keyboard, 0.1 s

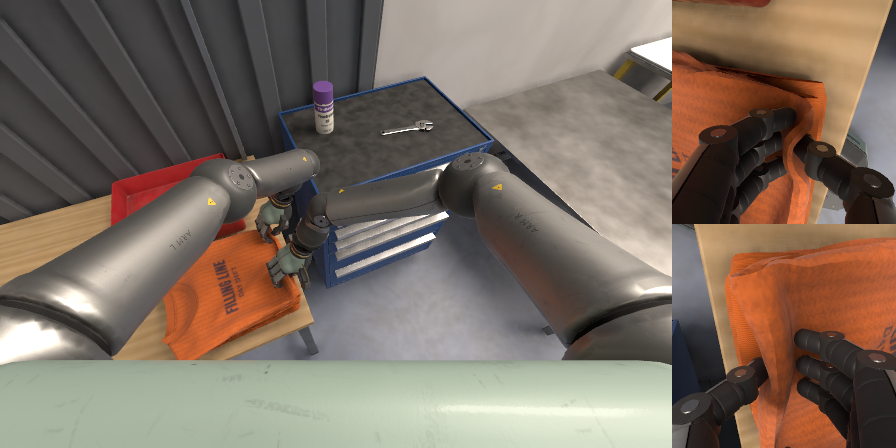R -152 751 300, -42 90 -12, -81 -43 -41, 19, tips 0 -19 144, 23 17 146, 0 18 146, -23 17 147. L -216 756 442, -39 90 -20, 81 43 40, 4, tips 0 15 144, 23 0 145, 0 -6 148, -23 -1 145. Base. Head 0 57. Camera 1640, 0 84 54, 100 0 0

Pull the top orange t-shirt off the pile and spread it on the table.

R> f1 x8 thumb 0 1 0 index 0 -1 0 ring 0 -1 0 L> x4
